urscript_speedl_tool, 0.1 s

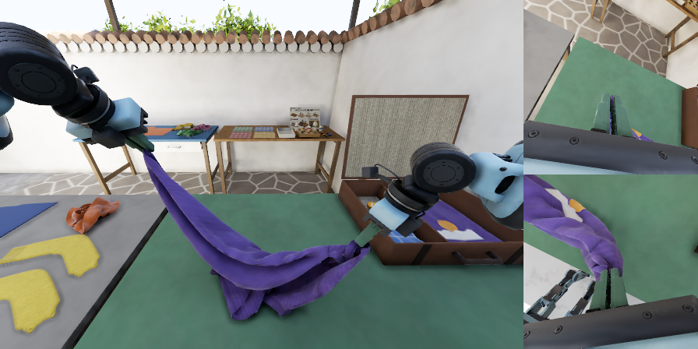R 233 323 282, -27 96 12, 79 14 59, 3. L -274 140 394, 7 74 67, 98 -19 12, 5. Base. Head 0 29. Camera 1399, 0 48 88, 100 0 0

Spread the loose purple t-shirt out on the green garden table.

speedl(in_tool([-0.063, 0.146, -0.148, 0.05, -0.06, 0.12]), a=5) # right
rq_move(249) # right
speedl(in_tool([-0.094, -0.170, 0.029, 0.01, -0.41, -0.18]), a=5) # left
rq_move(248) # left
set_base([0.000, 0.000, 0.00])
set_head([0.00, 0.00])
